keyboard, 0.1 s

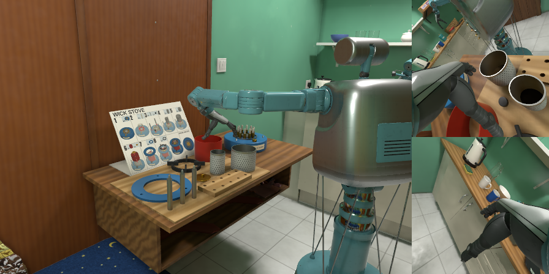R 1118 254 1708, 0 100 0, 28 0 96, 96, tips 15 -12 123, 21 106 124, 4 106 125. L 71 394 1297, 0 100 0, -95 0 -31, 96, tips 15 31 112, 21 -124 112, 4 -124 114. Base. Camera 538, 0 29 96, 100 -2 0

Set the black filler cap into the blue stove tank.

L> f15 x1 thumb 0 -2 1 index 0 4 3 middle 0 4 3
